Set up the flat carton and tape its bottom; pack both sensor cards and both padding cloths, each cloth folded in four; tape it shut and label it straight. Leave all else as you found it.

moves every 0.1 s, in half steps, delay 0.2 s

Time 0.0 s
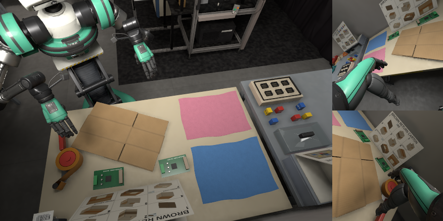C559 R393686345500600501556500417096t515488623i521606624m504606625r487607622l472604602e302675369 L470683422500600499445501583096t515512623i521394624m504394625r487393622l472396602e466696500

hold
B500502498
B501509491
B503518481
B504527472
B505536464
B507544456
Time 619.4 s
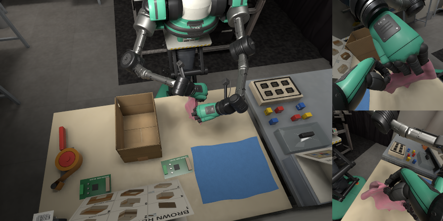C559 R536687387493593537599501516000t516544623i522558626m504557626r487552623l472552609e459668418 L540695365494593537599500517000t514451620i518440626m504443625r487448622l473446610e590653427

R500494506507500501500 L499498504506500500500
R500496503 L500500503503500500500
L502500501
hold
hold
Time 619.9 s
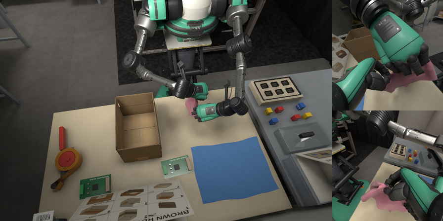C559 R536685388492589545599500516000t516544623i522558626m504557626r487552623l472552609e461668417 L540695366493589545598500517000t514451620i518440626m504443625r487448622l473446610e585649427

hold
hold
hold
hold
hold
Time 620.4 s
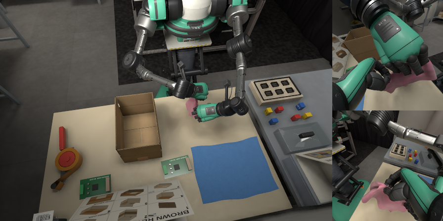C559 R536685388492589545599500516000t516544623i522558626m504557626r487552623l472552609e461668417 L540695366492589545598500518000t514451620i518440626m504443625r487448622l473446610e585649427

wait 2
R489498504497500500500 L490500499497500500500
R476498503496500499500 L477500499
R465500504496500499500 L466502500494500500500e497498500
R459504504493500499500 L462502501491500498500e507506498
R462506507493500499500 L466504502491500498500e511510499
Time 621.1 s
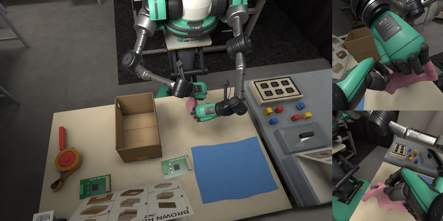C559 R534685388492590543599500516000t516544623i522558626m504557626r487552623l472552609e459668417 L538695366492589544598500518000t514451620i518440626m504443625r487448622l473446610e584649427

R471508506493500499500 L472504502493500499500e507508501
R481510507493498499500 L482506503492500501500
R488510508492498501500 L490508502490500502500
R498516509487498502500 L499512502487498502500
R505522510486498504500 L506514502486498504500
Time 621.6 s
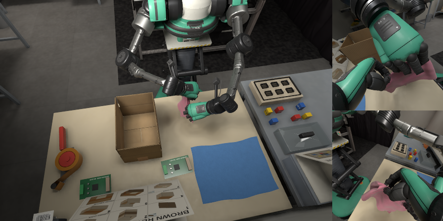C559 R526687389493592538599500517000t516544623i522558626m504557626r487552623l472552609e452669421 L530696367493592538599500517000t514451620i518440626m504443625r487448622l473446610e587651427

R511528512486498504500 L513518503486498504500
R512532510486498504500e492502506 L517522504486498504500
R515534510485498505500 L519524506485496505500
R516532512485498505500 L518522507485496505500
R519528511486498507500 L520520507486498507500
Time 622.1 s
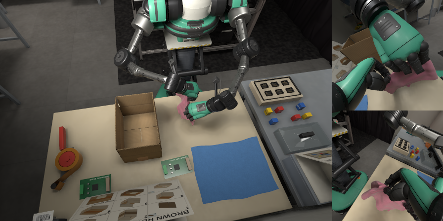C559 R527693391490596528598505518000t516544623i522558626m504557626r487552623l472552609e449670423 L531700367491596528598505518000t514451620i518441626m504443625r487448622l473446610e598658429

R519524511488498508500 L522516508489498509500
R522522511489498509500 L525516508491498511500
R525522511490498512500 L526516510490498512500
R528520511488498511500 L528514511488498511500
R528520514489498509500 L528514511489498509500t506473484
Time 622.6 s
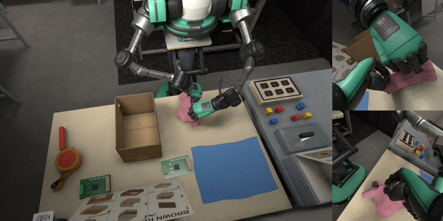C559 R532700393484597517597513519000t516544623i522558626m504557626r487552623l472552609e450671423 L536704369483597517597513519000t514452620i518441626m504443625r487448622l473446610e610666434

R528520514489498509500 L528514511491498511500
R526520512491498511500 L528514511491498511500
R526520512491498511500 L528514511491498511500m500511495
R526520512491498511500 L528514511491498511500
R526520512491498511500 L526516512492498512500
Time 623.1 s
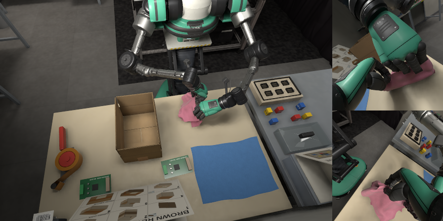C559 R538706396474596508595524519000t516544623i522558626m504557626r487552623l472552609e456672421 L543708371474596508595524519000t514451620i518440626m504443625r487448622l473446610e619673442

R526520512491498511500 L526516512492500512500l500501500
R526520512491500511500 L525514511494500510500
R526520512491500511500 L526514512492500509500
R526520512491498511500 L526514512491500511500
R526518512491498511500 L526518512494500510500i502525489
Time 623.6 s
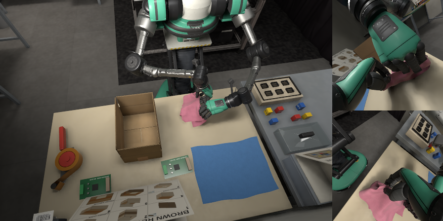C559 R545711398465594501592535518000t516544623i522558626m504557626r487552623l472552609e463673419 L549712374465594501592535518000t515451620i518440626m503444625r487448622l473446610e626678449

R526518512492500509500 L525516511495498512500
R526520512495500509500 L525518511496500510500
R525520511495500509500 L525518511495500509500
R526518510495500509500 L525518511495500509500r500501500
R522518508495500509500 L523516510495500509500
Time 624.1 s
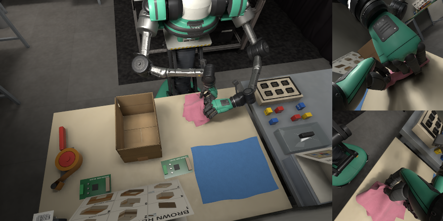C559 R551716401456590495588544516000t516544623i522558626m504557626r487551622l472552609e472674418 L556716376456590495588544516000t515451620i518440626m503445624r487448622l473447609e630683457

R519514509496500507500 L519514509496500507500
R515512507498500506500 L516510506498500506500
R512506505497500503500 L510508506
R506504502 L506504502
hold
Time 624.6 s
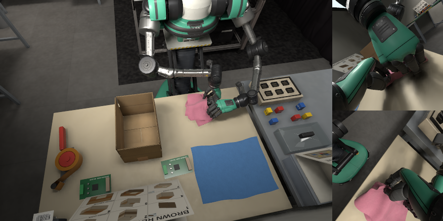C559 R556720403450586492585551514000t516544623i522558626m504557626r487551622l472552609e479675417 L561720378450586491585551514000t516451620i519440626m503445624r487449622l473447609e631686462

hold
hold
Rt504529484i498479491m501490495r500500499l500502500
Rt501510494i499492496m500499497r500508500l499506500
Rt500487501i499507499m500510499r500513500l500514500
Rt499478502i500513499m500513499r501515500l500516500
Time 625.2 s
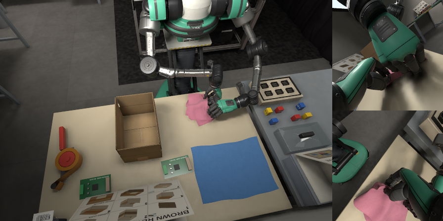C559 R557721403449586491585551514000t516544623i522558626m504557626r487551622l472552609e480675417 L562720379449586491585551514000t516451620i519440626m503445624r487449622l473447609e631686462

Rt500476502i500515500m500514500r501510499
Rt500486501i500509500m500507500r500508500l501509500
Rt500496500i500502500m500502500r500505500
hold
hold
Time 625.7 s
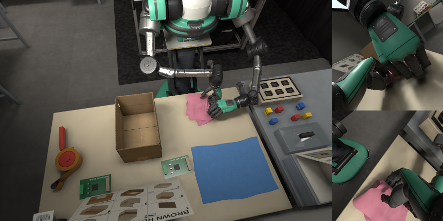C559 R557721403449586491585551514035t515522624i521572625m504572625r488568621l472570609e480675417 L562720379450586491585551514000t516451620i519440626m503445624r487449622l473447609e631686462

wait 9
R502484504t500501500r500499500 L500498500
R504468511t500499500i500501500m500502500r500502500l500502500 L500496500
R504450517 L501490498
R503442518t500497500i500503500m500502500r500503500l500503500 L501486496
R501442514i500502500 L502482494
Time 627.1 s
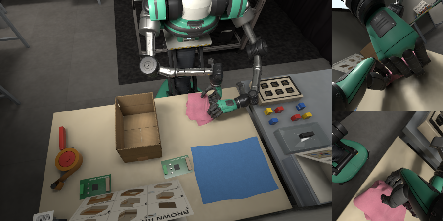C559 R557718404449586491585551514034t515522624i521572625m504572625r488571622l473573610e480674417 L562720379449586491585551514000t516451620i519440626m503445624r487449622l473447609e631686462

R498450509500498497500i500502500m500501500r500502500l500502500 L501480493500500497500
R486456504499496486500 L499474492498498487500
R470458498497494476500t500499500i500501500m500502500l500502500 L495466490497498476500
R450462494497492470500 L493454486495498472500e521460476
R437466490497492470500t500498500i500501500r500501500e399500518 L493448486497498470500
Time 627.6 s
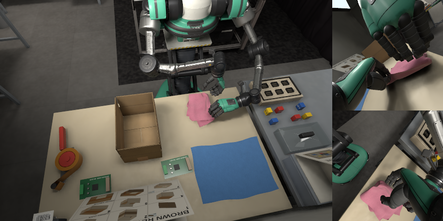C559 R557704407453588490587548515040t515520624i521575625m504574625r488575622l473577610e479671415 L562716377453588491586548514000t516451620i519440626m503445624r487449622l473447609e632684461

R427470487497492470500 L495442485497496470500
R422470486497492470500i500501500m500501500r500502500l500501500 L493438483495498469500
R424474487497492470500r500501500 L494436482495498469500
R431476488497492470500t500499500i500501500m500501500r500501500 L493434481497498470500
R445478490497492470500 L493436483497498470500
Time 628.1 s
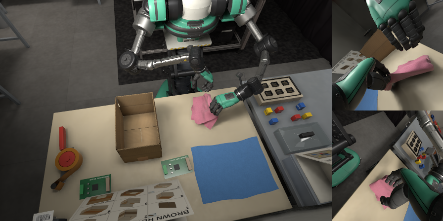C559 R542696404480597484595523520043t515518624i521576625m504576625r488576622l473578610e453671422 L562703373478596486596524515000t516451620i519439626m503445624r487449622l473447609e635673453

R460480491495492472500 L496438483497498470500
R478484494491492479500 L499440486491498479500
R493484496486494488500t500499500i500501500m500501500r500501500l500501500 L502442489488498490500
R500484497482494493500 L504442490485500495500
R501486496482494493500 L503440487486500498500
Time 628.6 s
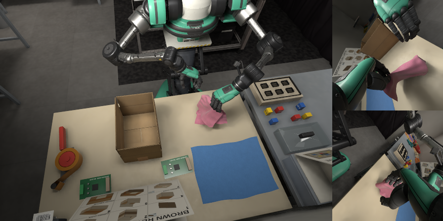C559 R530690401506597478596500526044t515517624i521577625m504577625r488577622l473579610e433669435 L561687369502598481599501517000t516451620i519439626m503445624r487449622l473447609e632661443

R501488493482494493500 L502442489486500498500
R501488490481494494500 L501442487486500498500e505472494
R502488489481494494500 L502440489484500497500
R502488486482494493500 L504440490484500497500
R502488486482494493500 L504440490486500498500
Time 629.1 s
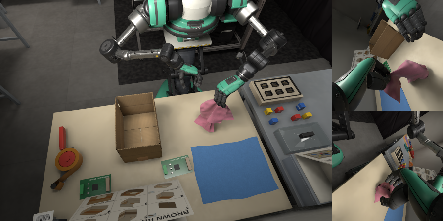C559 R530687399513592463595499532046t515516624i521577625m504578625r488578622l472580610e430668438 L562672365505595469599501517000t516451620i519439626m503445624r487449622l473447609e633655442

R502490486481496494500t500499500i500501500r500501500l500501500 L502440489486500498500
R503490484481496494500 L501440490487500497500
R502492483482494493500 L502440491485500495500
R500492484482494493500 L501440493484500497500
R502492486481494494500m500501500 L501440493484500497500
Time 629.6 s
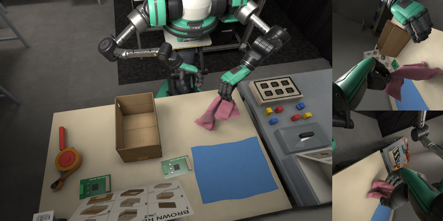C559 R531683395520584449593499536047t515516624i521578625m504578625r488579622l472580610e428667440 L563656362507590457599500517000t516451620i519439626m503445624r487449622l473447609e633649440

R503492487480494493500 L502440494486500498500
R502494486481494491500 L501440496486500498500
R502494486481496491500 L501440496484500497500
R503494487478498492500t500499500i500501500r500501500l500501500 L500440497484500497500
R506494490478498492500 L501440498484500497500
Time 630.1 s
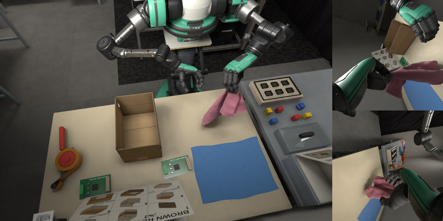C559 R532681390529573437591500541048t515516624i521578625m504579625r488579622l472581610e425667443 L563641360509583445599501517000t516451620i519439626m503445624r487449622l473447609e632643439

R511496491479500490500 L501442498484500497500e502472501
R514496491478500489500 L501442498484500497500
R518494492478500489500m500501500 L501442498484500497500
R519496493477500490500 L498442499483500498500
R521496491477500490500 L500440497481500497500
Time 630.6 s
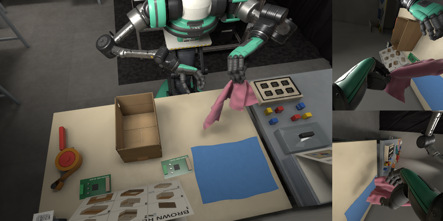C559 R535679387535557425591500542049t515515624i521579625m504579625r488580622l472581610e424668447 L563625359511574434599500517000t516450620i519439626m503445624r487449622l473447609e632636438

R523498491478500489500 L501440498483500496500
R526498491478500489500t500499500r500501500l500501499 L501438498484500497500
R528498492478500489500 L501440498484500497500
R531498492478500489500l500501500 L500442500484500497500
R531498492477500490500 L500442500484500497500
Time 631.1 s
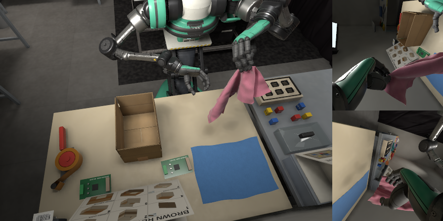C559 R540678384539537416591500542049t515515624i521579625m504580625r488580622l472581610e426674448 L564610358513563424599500517000t516450620i519439626m503445624r487449622l473447609e630630438

R531500492478500492500 L500442500483500498500
R528500492481500491500 L502446501484500497500
R527500494484498491500i500501500m500501500 L502454501487500497500
R521500497487498494500 L500464503490500499500
R514498499490500496500 L499474502493500499500
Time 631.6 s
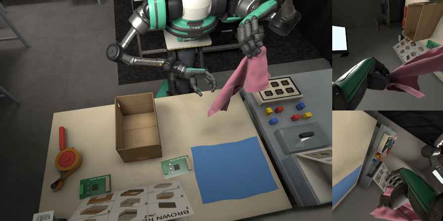C559 R548677381541517410591500542050t515514624i521579625m504580625r487580622l472583609e433683449 L564594357514552415599500517000t516450620i519439626m503446624r487449622l473447609e628624438

hold
R501498498498500499500 L500494500
hold
R500500500
hold
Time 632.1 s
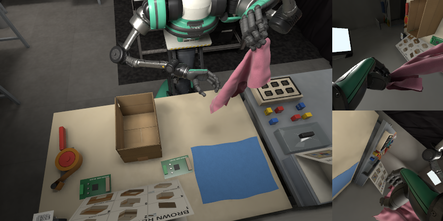C559 R551676381542509410591500542051t515514624i521580625m504580625r487580622l472583609e436686450 L564589357514547413599500517000t516450620i519439626m503446624r487449622l473447609e627622438

hold
hold
hold
hold
hold
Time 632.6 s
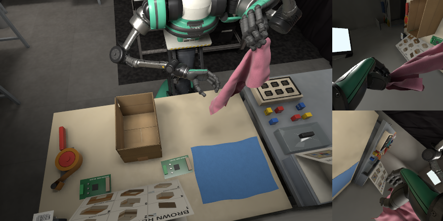C559 R551676380542509410591500542051t515514624i521580625m504580625r487580622l472583609e436686450 L564589357514547413599500517000t516450620i519439626m503446624r487449622l473447609e627622438

hold
hold
hold
hold
hold
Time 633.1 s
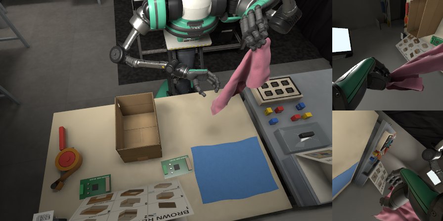C559 R551676380542509410591500542051t515514624i521580625m504580625r487580622l472583609e436686450 L564589357514547413599500517000t516450620i519439626m503446624r487449622l473447609e627622438

hold
hold
hold
hold
hold
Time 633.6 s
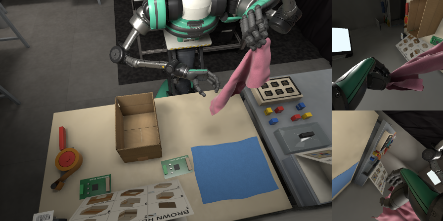C559 R551676380542509410591500542051t515514624i521580625m504580625r487580622l472583609e436686450 L564589357514547413599500517000t516450620i519439626m503446624r487449622l473447609e627622438

hold
hold
hold
hold
hold
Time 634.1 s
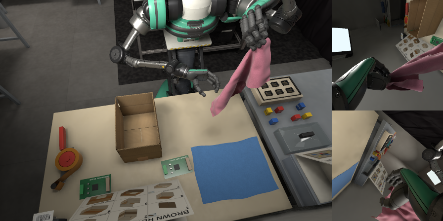C559 R551676380542509410591500542051t515514624i521580625m504580625r487580622l472583609e436686450 L564589357514547413599500517000t516450620i519439626m503446624r487449622l473447609e627622438

hold
hold
R500500494494502498500m500499500 L500494500
R496500489485504495500t500501500i500498500m500498500r500498500l500498500 L500490500
R494500482478504492500t501505500m500499500 L499484502
R491498477474504490500t500502500m500498500r500498500l500499500 L499480502
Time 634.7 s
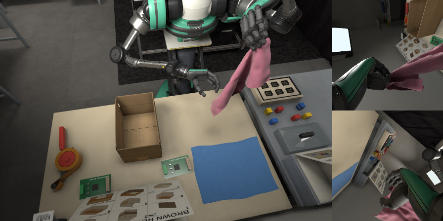C559 R551676380542508409591500542051t515514624i521580625m504580625r487580622l472583609e436687450 L564588357514547413599500517000t516450620i519439626m503446624r487449622l473447609e627622437

R491496474472506489500t500505500i499498500l500499500 L502478501
R493494475472508489500t501511499i499494500m500496500r500498500l500498500 L502480501
R494492473469506489500t500501500i500499500m500500501 L500482500
R495492472471506491500t500507499i500496500m500497500r500497500l500497500 L499482502e496486502
R495490472472506489500t499496501i501500500 L500482500e496486502
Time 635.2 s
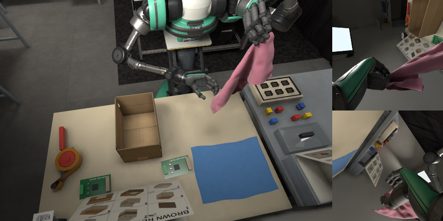C559 R549675374537484408593501537041t515520624i521576625m504577625r488578622l472580609e438691453 L564584357514547413599500517000t516450620i519439626m503446624r487449622l473447609e625619437

R494488473472506489500t500499501i500498501m500497500r500497500 L500482500e496488502
R495486472471506491500t500500501i500499500m500499500l500498500e522520490 L502488501e496490502
R495482469472506489500t501508498i500496499m500498499r500497500l500497500e524520484 L500486500
R495480466474506490500t500502500i500497500m500499500l500497500 L501488498
R495470466472506489500t500507499i500495500m500497500r500497500l500497500 L499482502
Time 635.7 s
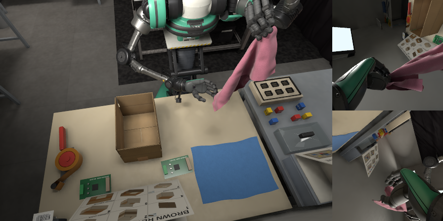C559 R548671367529458414595502532037t515522625i521573626m504574625r488574622l472577609e444693453 L564579357514547413599500516000t516450620i519439626m503446624r487449622l473447609e624615438

R497476473475506492500t499497501i500500501m500499501 L500490503
R498478477478506492500t500501500i500499500m500499500r500498500l500498500 L500490503
R497482482484504494500t500497501i500501500m500498500
R498486485488502495500t500498500 L500496500
hold
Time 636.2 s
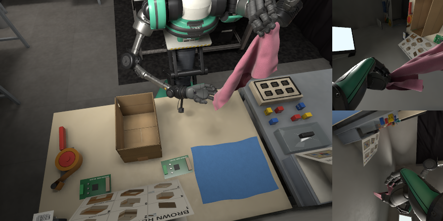C559 R546664360521437425596500526030t515526624i521569626m504572625r488571622l472573609e451696448 L564577357514547413599500516000t516450620i519439626m503446624r487449622l473447609e623613438

hold
hold
hold
hold
hold
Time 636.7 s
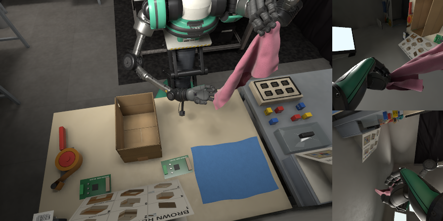C559 R546662358519433428597500526030t515524624i521570625m504570625r488570622l472572609e452696446 L564576357514547413599500516000t516450620i519439626m503446624r487449622l473447609e622613438

hold
hold
hold
hold
hold
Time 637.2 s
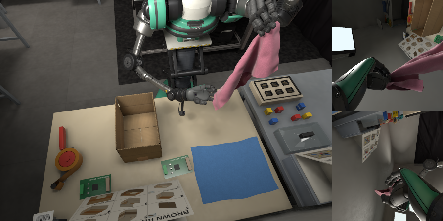C559 R546662358519433428597500526031t515524624i521570625m504570625r488570622l472572609e452696446 L564576357514547413599500516000t516450620i519439626m503446624r487449622l473447609e622613438

hold
hold
hold
hold
hold
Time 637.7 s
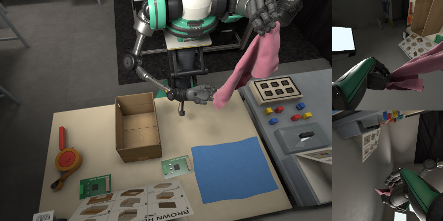C559 R546662358519433428597500526031t515524624i521570625m504570625r488570622l472572609e452696446 L564576357514547413599500517000t516450620i519439626m503446624r487449622l473447609e622613438

hold
hold
hold
hold
hold
hold
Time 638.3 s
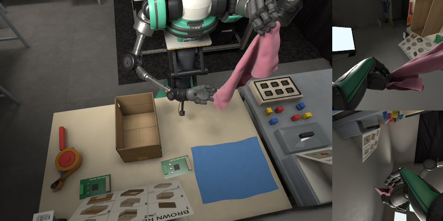C559 R546662358519433428597500526031t515524624i521570625m504570625r488570622l472572609e452696446 L564576357514547413599500517000t516450620i519439626m503446624r487449622l473447609e622613438

hold
hold
hold
hold
hold
hold
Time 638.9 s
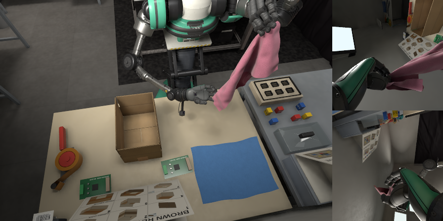C559 R546662358519433428597500526031t515524624i521570625m504570625r488570622l472572609e452696446 L564576357514547413599500516000t516450620i519439626m503446624r487449622l473447609e622613438

hold
hold
hold
hold
hold
hold
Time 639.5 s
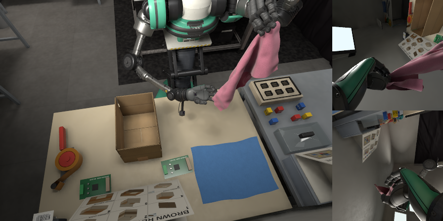C559 R546662358519433428597500526031t515524624i521570625m504570625r488570622l472572609e452696446 L564576357514547413599500516000t516450620i519439626m503446624r487449622l473447609e622613438

R501500496494498498500
R504500490490496496500
R506500484484494494500
R507500482480492493500
R509500481477490493500
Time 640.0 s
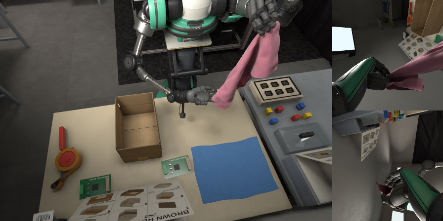C559 R546662356519429432596499527031t515524624i521570625m504570625r488570622l472572609e453695445 L564576357514547413599500517000t516450620i519439626m503446624r487449622l473447609e622613438

R507500480477490493500
R507500482478490492500
R507498482478490492500
R507496482478490492500
R507496482480490493500
